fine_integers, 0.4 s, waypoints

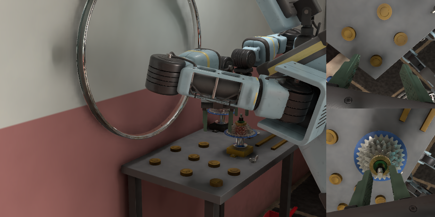R 410 -116 164, 0 0 -100, -81 -59 0, 29. L 370 124 172, 1 0 -100, -86 -51 -1, 70. Base. Camera -356 1330 620, 60 -76 -26, -79 -62 -1
40960,-11556,16427,27984,-14231,47,2910,36952,12418,17229,-27258,15496,-110,6993,0,0,0

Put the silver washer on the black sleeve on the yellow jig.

42059,-17211,22092,28337,-13552,87,2910,36941,12424,17256,-27257,15495,-113,6993,0,-1,0
